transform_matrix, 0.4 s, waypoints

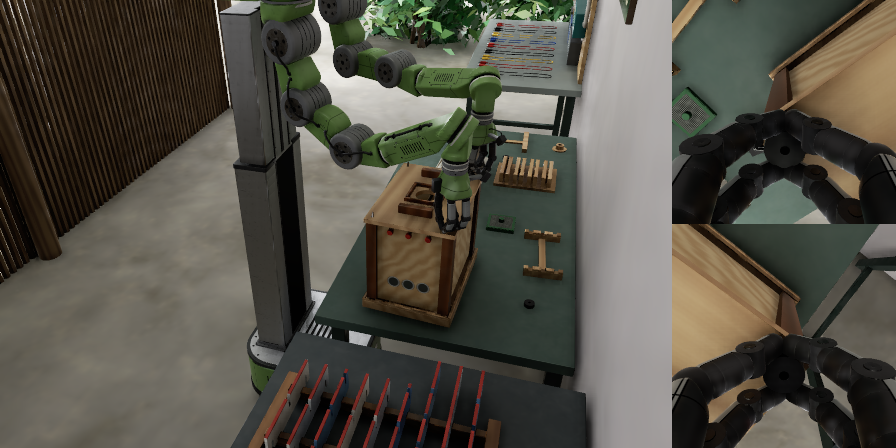R 530 -343 309, 0 0 -100, 58 -82 0, 0, tips 19 -7 146, 18 6 146, -18 7 146, -18 -6 146. L 551 -43 310, 0 0 -100, -67 -74 0, 0, tips 19 6 145, 18 -4 146, -18 -4 145, -18 4 146. Base. Camera 691 -1559 1085, -30 79 -54, 94 33 -4
right matrix: 0.818 0.575 -0.002 0.530 0.575 -0.818 0.001 -0.343 -0.001 -0.002 -1.000 0.309; gripper: 0.000; thumb: 0.019 -0.007 0.146; index: 0.018 0.006 0.146; middle: -0.018 0.007 0.146; ring: -0.018 -0.006 0.146
left matrix: 0.744 -0.668 0.003 0.551 -0.668 -0.744 0.002 -0.043 0.001 -0.004 -1.000 0.310; gripper: 0.000; thumb: 0.019 0.006 0.145; index: 0.018 -0.004 0.146; middle: -0.018 -0.004 0.145; ring: -0.018 0.004 0.146
base: 0.000 0.000 0.000

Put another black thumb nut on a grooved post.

right matrix: 0.882 0.471 -0.003 0.529 0.471 -0.882 0.002 -0.343 -0.001 -0.003 -1.000 0.308; gripper: 0.013; thumb: 0.018 -0.014 0.147; index: 0.018 0.016 0.147; middle: -0.018 0.014 0.146; ring: -0.018 -0.015 0.147
left matrix: 0.655 -0.755 0.001 0.550 -0.755 -0.655 0.002 -0.043 -0.001 -0.002 -1.000 0.310; gripper: 0.013; thumb: 0.018 0.016 0.146; index: 0.018 -0.015 0.146; middle: -0.018 -0.015 0.146; ring: -0.018 0.015 0.146
